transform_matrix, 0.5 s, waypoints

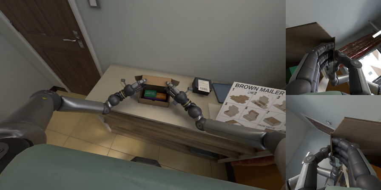R 603 -63 970, 54 77 34, 53 1 -85, 0, tips 0 -11 144, 23 4 147, 0 4 145, -23 5 145. L 605 88 969, 56 -76 33, -53 -3 84, 0, tips 0 10 145, 23 -6 146, 0 -5 147, -23 -5 146. Base. Head 10 52. Camera 129 13 1445, 60 11 -79, 17 -99 0
right matrix: 0.655 0.532 0.537 0.603 -0.637 0.007 0.770 -0.063 0.406 -0.847 0.344 0.970; gripper: 0.000; thumb: 0.000 -0.011 0.144; index: 0.023 0.004 0.147; middle: 0.000 0.004 0.145; ring: -0.023 0.005 0.145
left matrix: 0.636 -0.534 0.557 0.605 0.646 -0.027 -0.763 0.088 0.423 0.845 0.328 0.969; gripper: 0.000; thumb: 0.000 0.010 0.145; index: 0.023 -0.006 0.146; middle: 0.000 -0.005 0.147; ring: -0.023 -0.005 0.146
base: 0.000 0.000 0.000
head: 0.173 0.909

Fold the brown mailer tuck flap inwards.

right matrix: 0.756 0.199 0.624 0.609 -0.637 0.005 0.770 -0.063 0.150 -0.980 0.131 0.988; gripper: 0.002; thumb: 0.000 -0.013 0.144; index: 0.023 0.005 0.147; middle: 0.000 0.006 0.145; ring: -0.023 0.006 0.145
left matrix: 0.737 -0.196 0.647 0.612 0.656 -0.022 -0.754 0.089 0.162 0.980 0.113 0.981; gripper: 0.001; thumb: 0.000 0.012 0.144; index: 0.023 -0.007 0.146; middle: 0.000 -0.006 0.147; ring: -0.023 -0.006 0.146
head: 0.171 0.911
